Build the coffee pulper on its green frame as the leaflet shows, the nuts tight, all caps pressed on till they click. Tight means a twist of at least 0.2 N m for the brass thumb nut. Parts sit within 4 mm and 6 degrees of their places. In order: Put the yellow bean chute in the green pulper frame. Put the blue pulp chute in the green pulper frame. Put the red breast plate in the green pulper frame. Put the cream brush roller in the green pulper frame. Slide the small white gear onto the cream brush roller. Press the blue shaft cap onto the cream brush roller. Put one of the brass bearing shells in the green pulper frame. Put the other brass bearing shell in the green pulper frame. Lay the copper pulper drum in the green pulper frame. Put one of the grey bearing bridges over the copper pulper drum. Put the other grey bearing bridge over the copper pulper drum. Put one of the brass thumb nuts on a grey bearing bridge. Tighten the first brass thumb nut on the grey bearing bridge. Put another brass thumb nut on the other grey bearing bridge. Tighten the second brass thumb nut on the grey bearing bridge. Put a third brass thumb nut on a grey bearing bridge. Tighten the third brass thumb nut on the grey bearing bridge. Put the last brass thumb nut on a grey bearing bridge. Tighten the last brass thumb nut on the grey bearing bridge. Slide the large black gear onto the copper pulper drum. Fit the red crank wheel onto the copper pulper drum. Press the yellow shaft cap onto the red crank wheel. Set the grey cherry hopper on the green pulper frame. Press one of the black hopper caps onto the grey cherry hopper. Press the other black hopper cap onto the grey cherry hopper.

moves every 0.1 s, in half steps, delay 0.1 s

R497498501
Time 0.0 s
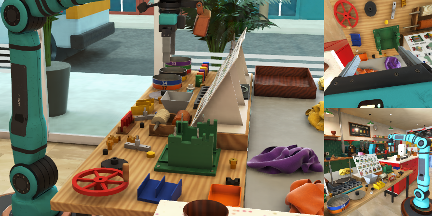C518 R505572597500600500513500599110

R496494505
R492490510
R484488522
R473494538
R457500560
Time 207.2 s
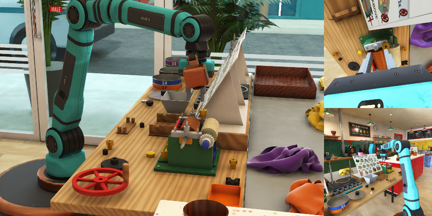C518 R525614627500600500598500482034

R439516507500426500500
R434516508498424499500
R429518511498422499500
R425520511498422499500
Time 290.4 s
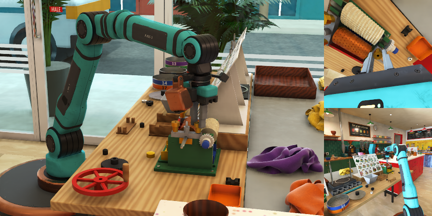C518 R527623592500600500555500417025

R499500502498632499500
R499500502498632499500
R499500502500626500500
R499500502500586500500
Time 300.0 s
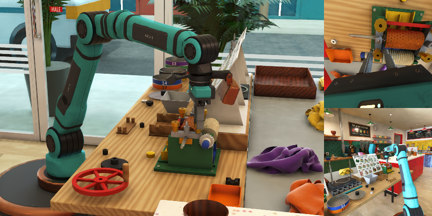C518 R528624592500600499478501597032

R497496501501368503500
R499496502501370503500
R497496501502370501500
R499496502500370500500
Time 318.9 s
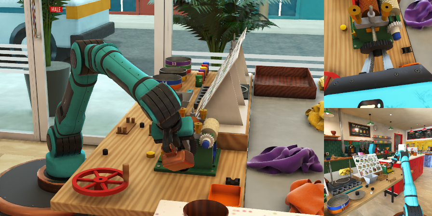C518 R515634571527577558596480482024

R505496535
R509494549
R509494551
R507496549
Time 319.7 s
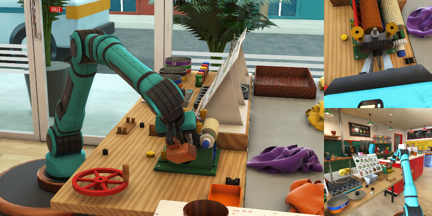C518 R518634584527577558596480482024

hold
R500496506
hold
hold
R499496504503500511500
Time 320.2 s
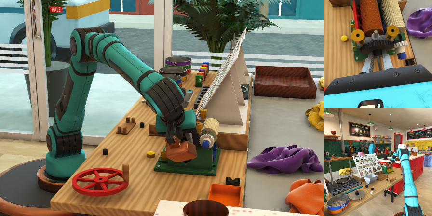C518 R518634585527577557596480482024

R499496504506500521500
R499496504504500520500
R499496504
R499496504501500503500
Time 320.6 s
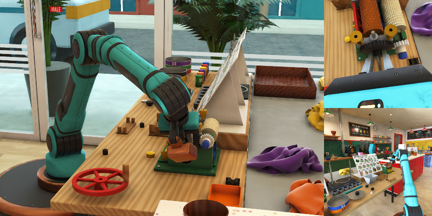C518 R518634585520578559598490481024

hold
hold
R499496504500500500512
hold
R499496502
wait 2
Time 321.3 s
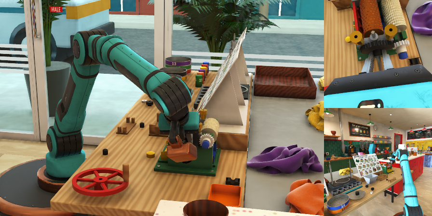C518 R518634585519579559598490481024

hold
hold
hold
hold
hold
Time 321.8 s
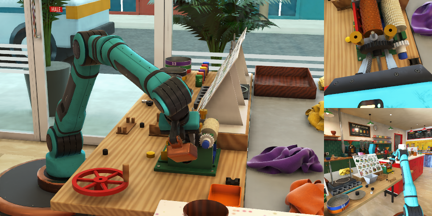C518 R518634585519578559598490481036

R494478487
R488458473498498499500
R483448461487490502500
R480450464475480507506
R480450485466472508500
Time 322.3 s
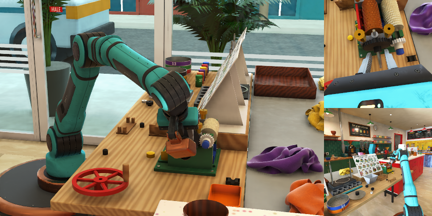C518 R516629581518580558598490483036

R478448510464466507530
R475444544463454505500
R471440569460442502513
R472442594461438498500
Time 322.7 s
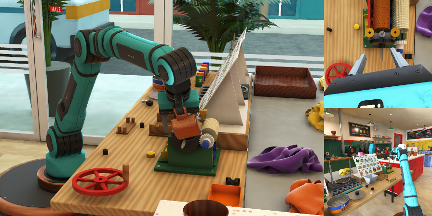C518 R512619582502592539599493511076

R470448606464440495500
R471460617475438494500
R469470620483434494500
R470478625490432497500
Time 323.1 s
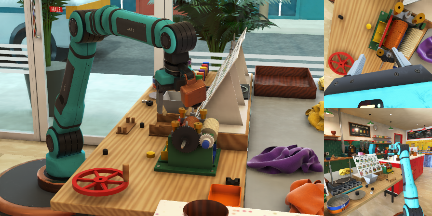C518 R507611599495598520589496544076

R471484627496432499500
R471490629500432500500
R471498629500434500500
R471502629501434498500
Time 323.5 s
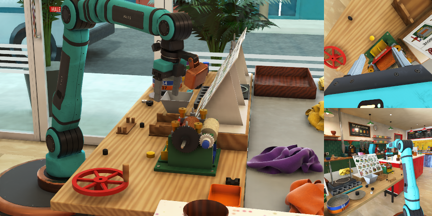C518 R502609622489599512562498578076

R471506629500434500500
R471512627500434500500
R471518627500438500500
R472522625503438499500
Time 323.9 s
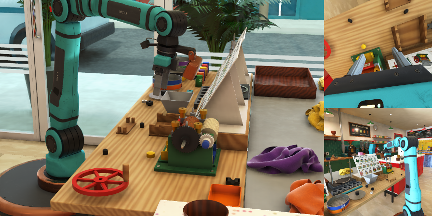C518 R497611645485599506524498597076

R474526620503442499500
R477526602502450501500
R483522579500462500500
R489512547500476500500
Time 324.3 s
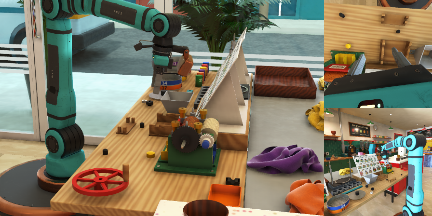C518 R493615666483599500487497599076

hold
hold
hold
hold
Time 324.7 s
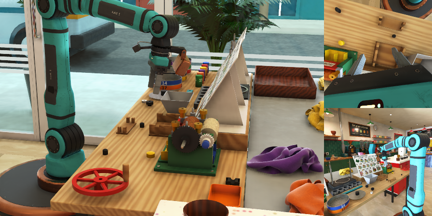C518 R491617672483599498476498597076

hold
B500498500
B500494500
B499486500
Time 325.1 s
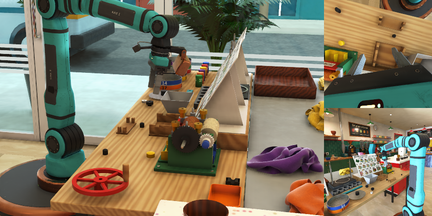C518 R491617672483599499476497597076

B498478500
B498470501
B498463501
B497456501
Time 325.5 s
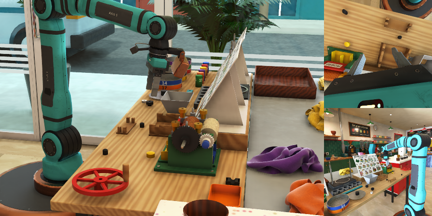C518 R490617662483599498476498597076

B496450501
B496444501
B496439501
B496435501
